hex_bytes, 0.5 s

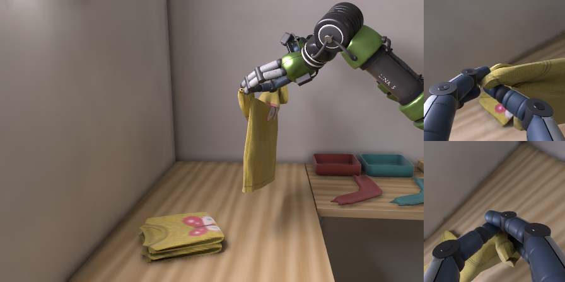R 198 85 1218, -67 69 26, 63 36 69, 0, tips 0 -1 144, 12 -2 145, -12 7 147. L 92 85 887, -84 43 32, 50 41 77, 0, tips 0 -4 142, 12 -13 151, -12 -23 145. Base. Camera 467, -1 23 97, 100 3 0

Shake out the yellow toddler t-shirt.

69F8D098C800800800FF68008008008008008008008008006388DD8EE800800800FED800800800800800800800800800800800800
